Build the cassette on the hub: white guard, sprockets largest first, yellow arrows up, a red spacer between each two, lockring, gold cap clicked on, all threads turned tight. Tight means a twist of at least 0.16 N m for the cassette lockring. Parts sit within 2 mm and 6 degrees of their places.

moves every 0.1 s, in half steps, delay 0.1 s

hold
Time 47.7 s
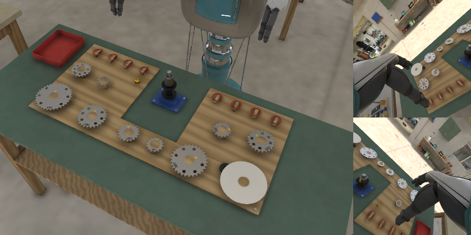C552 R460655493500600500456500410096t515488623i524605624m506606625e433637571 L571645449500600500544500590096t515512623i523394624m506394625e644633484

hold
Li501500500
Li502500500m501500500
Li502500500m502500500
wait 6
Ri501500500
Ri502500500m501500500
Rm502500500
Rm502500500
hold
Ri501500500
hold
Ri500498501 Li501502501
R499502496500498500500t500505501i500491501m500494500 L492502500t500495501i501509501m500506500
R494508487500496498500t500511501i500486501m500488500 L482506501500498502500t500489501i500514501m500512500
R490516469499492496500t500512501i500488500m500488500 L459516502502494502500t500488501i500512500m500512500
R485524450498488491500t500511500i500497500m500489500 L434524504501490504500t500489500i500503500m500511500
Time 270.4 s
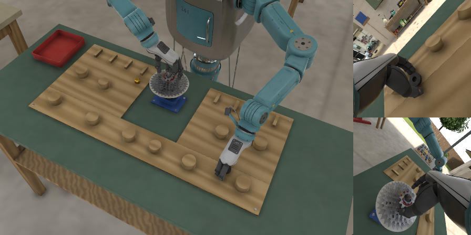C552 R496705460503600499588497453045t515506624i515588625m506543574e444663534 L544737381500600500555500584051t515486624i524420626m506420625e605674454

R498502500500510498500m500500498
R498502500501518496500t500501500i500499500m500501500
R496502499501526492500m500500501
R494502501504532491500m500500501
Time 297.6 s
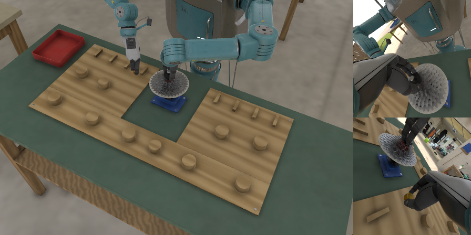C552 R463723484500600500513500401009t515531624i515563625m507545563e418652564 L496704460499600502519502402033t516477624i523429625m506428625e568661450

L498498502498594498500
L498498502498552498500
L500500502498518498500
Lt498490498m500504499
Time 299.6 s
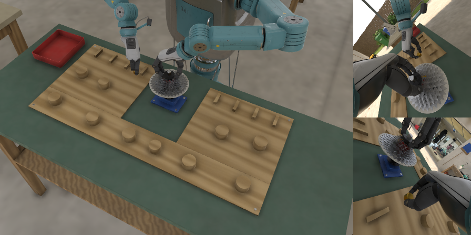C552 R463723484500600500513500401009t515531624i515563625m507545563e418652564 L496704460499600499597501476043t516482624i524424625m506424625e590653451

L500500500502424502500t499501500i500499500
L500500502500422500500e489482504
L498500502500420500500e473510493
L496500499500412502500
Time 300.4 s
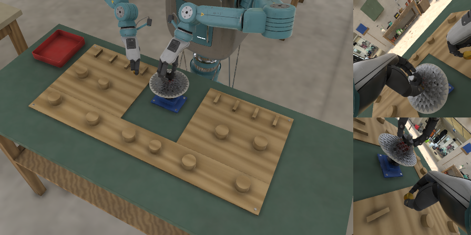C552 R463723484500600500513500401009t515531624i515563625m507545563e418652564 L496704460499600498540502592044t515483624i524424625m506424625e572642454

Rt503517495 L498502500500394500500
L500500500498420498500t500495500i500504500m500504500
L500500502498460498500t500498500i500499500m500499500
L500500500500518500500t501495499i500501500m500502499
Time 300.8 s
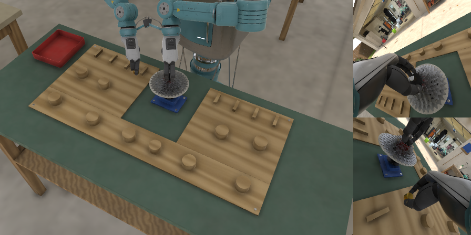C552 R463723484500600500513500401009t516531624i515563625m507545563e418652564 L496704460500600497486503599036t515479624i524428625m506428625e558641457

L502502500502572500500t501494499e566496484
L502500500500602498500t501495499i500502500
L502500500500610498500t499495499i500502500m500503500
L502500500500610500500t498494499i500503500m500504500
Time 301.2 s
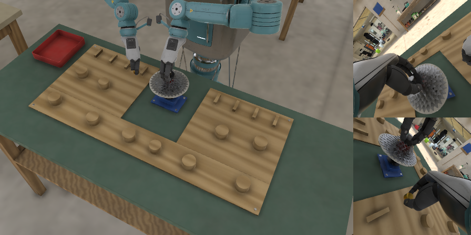C552 R463723484500600500513500401009t516531624i515563625m507545563e418652564 L496704460500600498538502592035t517478624i524428625m506428625e568641455

L502500498502610500500t498493498m500505499e606534490
L502500498502604500500t498491498i499503499e584522500
L502500498500594500500t498491498i499504499m500505498
L502500498500588502500t498490498m500506498
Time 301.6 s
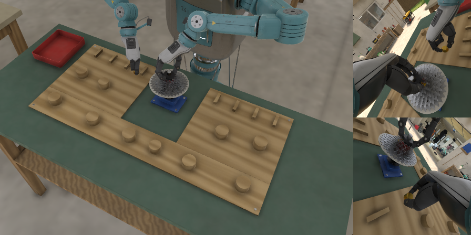C552 R463723484500600500513500401009t516531624i515563625m507545563e418652564 L496705460499600499592501540034t516477624i524429625m506428625e588647453

L501500496502584502500t498490498e515526495
L501500496502582500500e497524493
L501500496502584500500
Rt501517495 L499500496502590500500t497491498e459528488
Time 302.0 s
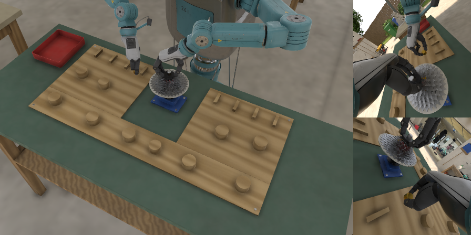C552 R463723484500600500513500401009t516531624i515563625m507545563e418652564 L497705460499600499598501479033t516477624i524429625m506428625e592652452

L498498498502596500500
L498498498500604500500
L498500498502610500500e403520498
L496500497502610500500
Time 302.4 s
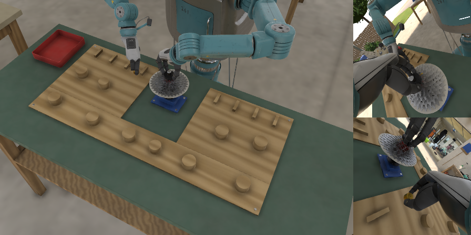C552 R463723484500600500513500401009t515530624i515563625m507545563e418652564 L497705460499600501551501414033t515477624i524429625m506428625e575659449

L496498499500610500500
L496500499500612500500e387502525
L496498499500602498500
L496498501500562498500
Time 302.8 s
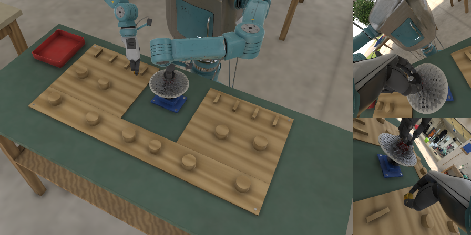C552 R463723484500600500513500401009t515530624i515563625m507545563e418652564 L497705459501600501475502403033t515477624i524429625m506428625e553660454

hold
hold
hold
L498498502500498500500t498493499i500503499m500504499
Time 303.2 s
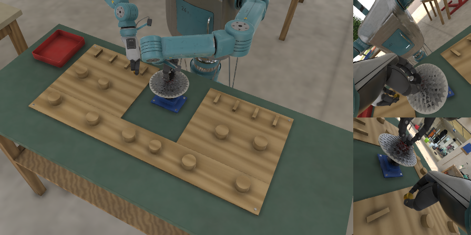C552 R463723484500600500513500401009t515530624i515563625m507545563e418652564 L497705459501600501466502406033t515477624i524429625m506428625e551661455

L498498502500496500500t499498500i500501500m500501500
L498498502502494502500t500501500i500499500m500499500
L498498502502484502500t500501500i500498500m500499500
L498500502500450500500t500502500i500498500m500498500e543496486
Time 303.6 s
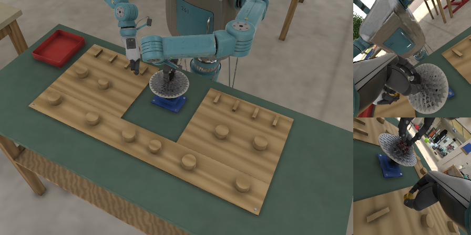C552 R463723484500600500513500401009t515530624i515563625m507545563e418652564 L496704460500600502472502404037t516479624i524428625m506427625e552661454

L500502500500414500500t500502500i500497500m500497500
L502500500500396500500m500498500
L504498501502392500500e611492483
L502498500502392502500
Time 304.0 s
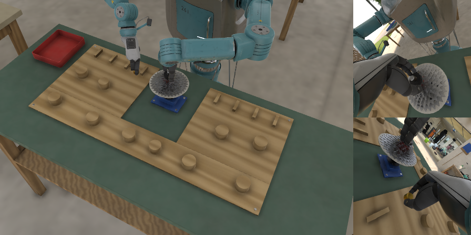C552 R463723484500600500513500401009t515530624i515563625m507545563e418652564 L496705460500600501531501405041t515480624i524425625m506424625e566661450

L500500502500392502500t500501500
Rt500517495 L500500502500394502500t500502500i500499500e584472508
L500498502502398502500m500499500e568452515
L500498502502408502500
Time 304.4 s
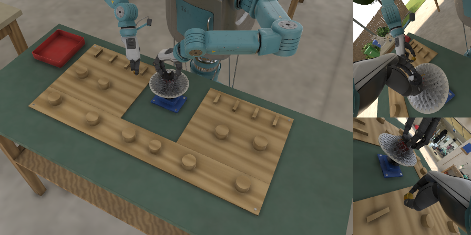C552 R463723484500600500513500401009t515530624i515563625m507545563e418652564 L496705460499600500589500455042t515482624i524424625m506424625e586656450

L500498502502418502500
L500500502500422502500e507452516
L500500500500422500500e497472507
L500500502500422500500e485504495
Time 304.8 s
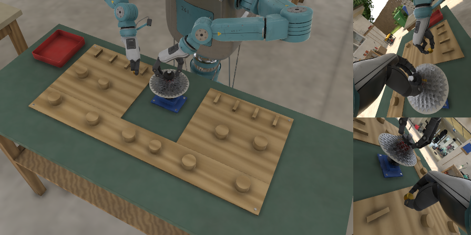C552 R463723484500600500513500401009t514530624i515563625m507545563e418652564 L496705460499600499599501514044t515482624i524424625m506424625e592646454

L498500500500416502500e463512491
L498498498500404502500
L498498500500396502500
L496500499500392500500e395464515
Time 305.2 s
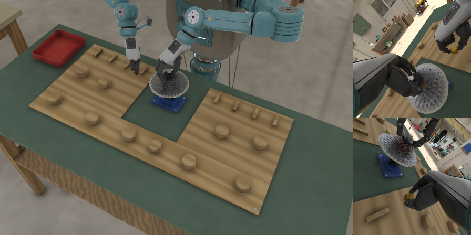C552 R463723484500600500513500401009t514530624i515563625m507545563e418652564 L496704460499600499570502572044t515482624i524424625m506424625e585645453

L498500500500392500500t500495500i500505500m500505500
Rt503517495 L498500500498392498500
L500500500498410498500t500495500m500505500
L500500502498446498500t500498500i499500500m501500500
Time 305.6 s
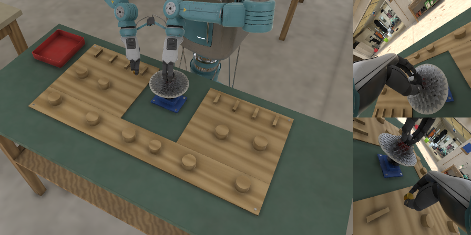C552 R463723484500600500513500401009t514530624i515563625m507545563e418652564 L496704460499600498499502600036t515479624i524428625m506427625e563640456

L502500500500498498500t500494499i499501500m500502499e500494502
L502502500500558498500t501490498i499503499m500504498e549498487
L502502500500596500500t501492498
L502500500502608500500t500491498m500504499e608518476
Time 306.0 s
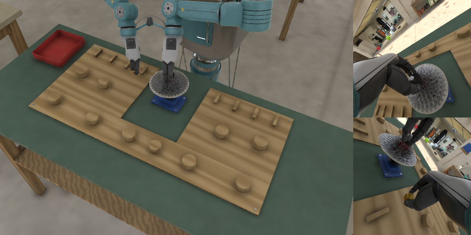C552 R463723484500600500513500401009t515530624i515563625m507545563e418652564 L496704460500600497513503599034t516477624i523429625m506428625e561640457

L502500500502610500500m500504499
L502500500500612500500t499490498i500505499m500505499e606530490
L502500500500608500500
L500500498500598500500e565520500
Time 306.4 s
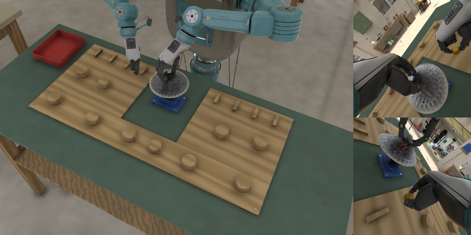C552 R463723484500600500513500401009t515530624i515563625m507545563e418652564 L496705460499600499580501559034t516477624i523429625m506428625e583645453

L500500498502588502500
L500500498502584502500
L500500498502582500500e503526493
L498500498500584500500
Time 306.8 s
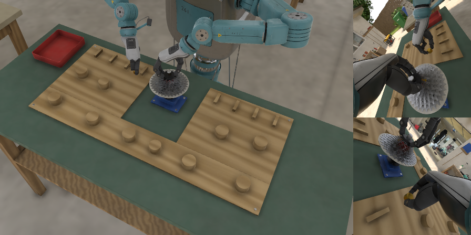C552 R463723484500600500513500401009t515530624i515563625m507545563e418652564 L496705460499600500600501491033t516477624i524429625m506428625e592651452

L498500498500588500500
L498500498500594500500e447530488
L498500498500602500500
L498500500500608500500
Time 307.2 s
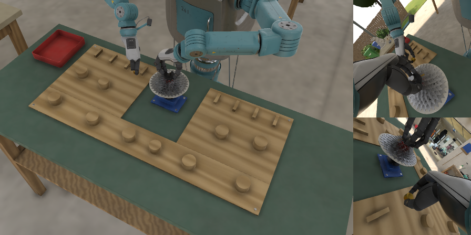C552 R463723484500600500513500401009t515530624i515563625m507545563e418652564 L496705460499600501578501437033t516477624i524429625m506428625e586657450

L498500500500610500500e395512504
L498500500500610500500
L498500500498610498500
L498500500498608498500e393500528
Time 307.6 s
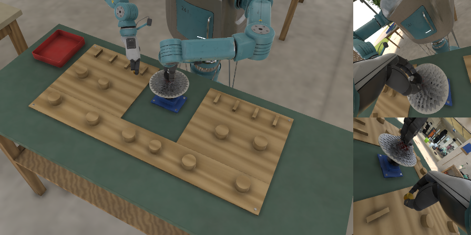C552 R463723484500600500513500401009t515530624i515563625m507545563e418652564 L496705460499600502509502400033t516477624i524429625m506428625e566660450

L498498502498574498500
L498498502498532498500
Lt497490498i500504500m500505499
hold
